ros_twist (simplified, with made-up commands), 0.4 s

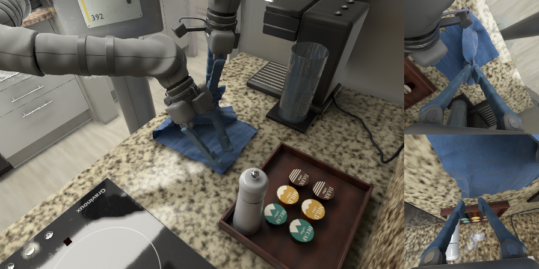R 640 108 50, 52 28 -81, -48 88 0, 33. L 487 156 126, -4 -14 -99, -97 26 0, 1. Camera 987 -74 521, -65 26 -72, 41 91 -4

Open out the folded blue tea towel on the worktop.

right_twist: {linear: {x: 0.007, y: 0.014, z: -0.040}, angular: {x: 0.00, y: 0.00, z: 0.00}}
right_gripper: {position: 0.033}
left_twist: {linear: {x: 0.000, y: 0.000, z: 0.000}, angular: {x: 0.00, y: 0.00, z: 0.00}}
left_gripper: {position: 0.000}
